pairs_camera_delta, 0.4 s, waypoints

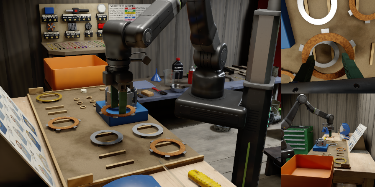R -68 42 969, -3 95 31, 42 29 -86, 54. Base. Camera 1357, 2 -95 -32

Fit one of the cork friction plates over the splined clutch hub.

position x=-2 y=-57 z=+82 rotation rx=+0.7 ry=+0.2 rz=-0.2 grip=+3 | base forward=+0 left=+0 turn_left=+0.0
